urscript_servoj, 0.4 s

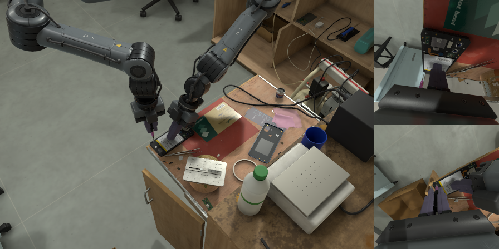R joints 89 4 -106 77 -74 3 157, 498 7 842, 0 0 -100, -11 99 0, 11. L joints 66 41 -95 98 -37 -11 70, 505 71 775, 24 -51 -82, 90 43 0, 0. Torso joints 374. Camera 1137 -33 1696, -58 15 -80, 26 97 -1
servoj([1.5599, 0.0773, -1.8519, 1.3451, -1.2909, 0.0498, 2.7386]) # right
rq_move(224) # right
servoj([1.1593, 0.7179, -1.6643, 1.7097, -0.6381, -0.1886, 1.2214]) # left
rq_move(255) # left
set_torso([0.374])

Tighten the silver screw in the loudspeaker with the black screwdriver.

servoj([1.6321, 0.0553, -1.9752, 1.3705, -1.1853, 0.1386, 1.9562]) # right
rq_move(255) # right
servoj([1.1505, 0.7131, -1.6691, 1.7005, -0.6306, -0.1892, 1.2148]) # left
set_torso([0.378])
